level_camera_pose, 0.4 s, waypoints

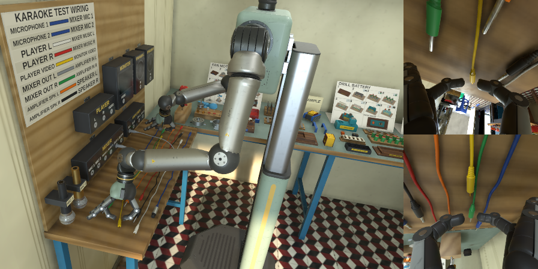R -149 792 1467, -7 91 42, -100 -8 0, 20, tips 0 -20 129, 23 101 131, 0 18 131, -23 102 129. L -228 802 769, -9 92 -38, 98 14 11, 21, tips 0 20 129, 23 -100 132, 0 -18 131, -23 -101 131. Base. Camera 821, 4 48 88, 100 -9 0
R463698617493591542400492500020t500500500i500500500m500500500r500500500 L443700442491592462598514511021t500500500i500500500m500500500r500500500 B500500500

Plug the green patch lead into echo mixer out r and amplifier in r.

R463698617493591542400492500021i500503497m500501500r500499500 L441697451491592461600509499021i500497498r500498498
